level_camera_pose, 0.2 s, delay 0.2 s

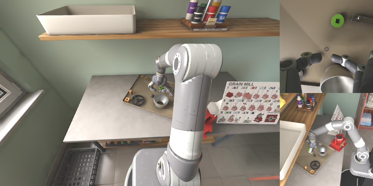R 151 623 597, 1 100 0, 97 -1 -25, 22, tips 0 -23 158, 30 122 159, 0 22 160, -30 124 157. Base. Camera 1504, 0 73 68, 100 0 0
R538656399501600500597499475022t500500500i500500500m500500500r500500500 B500500500

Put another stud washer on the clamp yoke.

R538661399501600501597499475021i500503497r500499500
